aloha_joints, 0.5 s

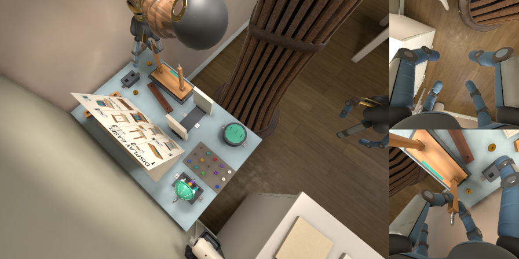R joints -1 58 131 111 -44 -71 -18, 223 -567 1014, -1 1 -100, -38 -92 0, 8, tips 0 -15 177, 115 0 177, 0 13 177, -119 0 176. L joints 93 61 -136 129 37 -80 99, 347 308 1084, 0 0 -100, -71 -71 0, 90, tips 0 55 179, 55 0 179, 0 -55 179, -54 0 179. Torso joints 741. Base. Camera 745 -161 1740, -28 -11 -95, -34 94 -1
[1.628, 1.056, -2.381, 2.258, 0.653, -1.391, 1.730, 0.46, 0.000, 0.055, 0.179, 0.055, 0.000, 0.179, 0.000, -0.055, 0.179, -0.054, 0.000, 0.179, -0.025, 1.021, 2.285, 1.943, -0.766, -1.234, -0.307, 0.04, 0.000, -0.015, 0.177, 0.115, 0.000, 0.177, 0.000, 0.013, 0.177, -0.119, 0.000, 0.176, 0.741, 0.000, 0.000, 0.000]

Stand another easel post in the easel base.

[1.624, 1.054, -2.379, 2.261, 0.653, -1.397, 1.734, 0.46, 0.000, 0.055, 0.179, 0.055, 0.000, 0.179, 0.000, -0.055, 0.179, -0.055, 0.000, 0.179, -0.017, 0.991, 2.300, 1.880, -0.752, -1.200, -0.289, 0.00, 0.000, 0.013, 0.157, 0.115, 0.000, 0.177, 0.000, -0.026, 0.144, -0.119, 0.000, 0.176, 0.740, 0.000, 0.000, 0.000]
